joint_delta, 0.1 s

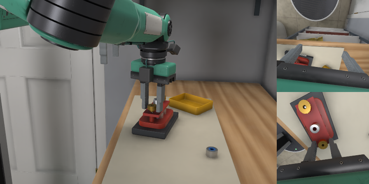R joints 71 21 -97 103 -111 81 14, 484 -13 88, 0 0 -100, 94 -33 1, 34. L joints 113 29 -135 144 73 -55 112, 313 151 181, 0 0 -100, 0 100 0, 110. Torso joints 727. Camera 621 -777 382, -21 93 -31, 97 23 1

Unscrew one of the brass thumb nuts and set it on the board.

R472503534499483528762500
